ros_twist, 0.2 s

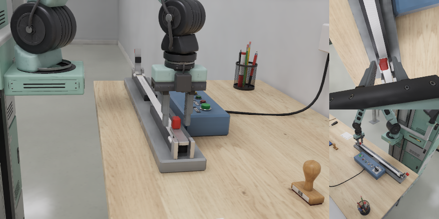R 509 -333 86, 0 0 -100, 100 0 0, 38. Camera 309 -1089 372, 21 92 -32, 98 -21 5

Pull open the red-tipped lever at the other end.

twist: {linear: {x: 0.001, y: 0.000, z: -0.002}, angular: {x: 0.01, y: 0.01, z: 0.00}}
gripper: {position: 0.010}
